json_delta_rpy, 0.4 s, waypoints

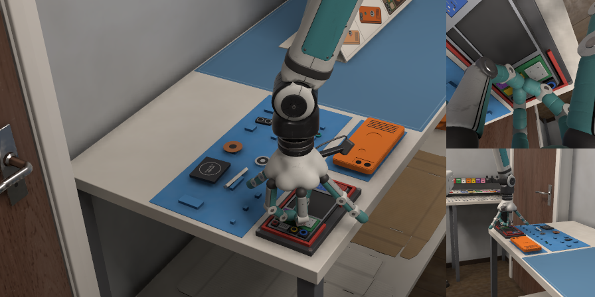R 439 286 24, 0 0 -100, -23 97 0, 0, tips 0 -7 133, 109 -36 133, 7 5 134, -6 6 134, -111 -36 131. Base. Camera -211 1068 874, 60 -57 -57, -72 -69 -6

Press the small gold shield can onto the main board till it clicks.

{"arm": {"position": {"x": -1.9, "y": -2.2, "z": -16.3}, "thumb": {"thumb_x": 0.0, "thumb_y": 6.5, "thumb_z": -4.9}, "index": {"index_x": -2.0, "index_y": 1.0, "index_z": 2.0}, "middle": {"middle_x": -6.6, "middle_y": -4.7, "middle_z": -5.8}, "ring": {"ring_x": 5.1, "ring_y": -4.7, "ring_z": -5.8}, "little": {"little_x": 3.9, "little_y": 0.9, "little_z": 2.9}}, "base": {"forward": -0.3, "left": -0.3, "turn_left": 0.0}}
